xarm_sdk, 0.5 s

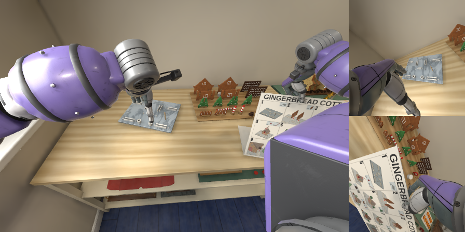R 289 -671 255, -60 -36 -72, 80 -33 -50, 0, tips 15 41 123, 22 54 125, 1 51 124, -10 43 56. L 477 -86 276, 0 0 -100, -100 0 0, 96, tips 15 12 123, 21 -106 124, 4 -106 125, -13 -107 122. Base. Camera 132 -34 576, 64 -30 -71, -43 -91 0
right.set_servo_cartesian([288.9, -670.6, 254.6, -145.1, 29.3, 86.4])
right.set_gripper_position(0)
right.move_thumb(15.1, 40.7, 123.3)
right.move_index(21.9, 54.0, 124.6)
right.move_middle(1.5, 51.0, 124.3)
right.move_ring(-10.2, 43.0, 55.7)
left.set_servo_cartesian([477.1, -86.3, 276.4, 180.0, 0.0, -90.0])
left.set_gripper_position(850)
left.move_thumb(15.1, 12.0, 123.1)
left.move_index(21.1, -105.7, 124.2)
left.move_middle(4.0, -106.2, 125.3)
left.move_ring(-12.5, -106.8, 121.6)
base.move(0.0, 0.0, 0.0)

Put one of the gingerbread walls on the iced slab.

right.set_servo_cartesian([251.8, -748.8, 255.1, -144.9, 29.8, 86.7])
right.move_thumb(15.6, 63.7, 112.3)
right.move_index(20.3, 41.7, 119.3)
right.move_middle(5.1, 40.4, 117.8)
right.move_ring(-10.2, 42.9, 55.7)
left.set_servo_cartesian([477.1, -86.3, 276.6, 180.0, 0.0, -90.0])
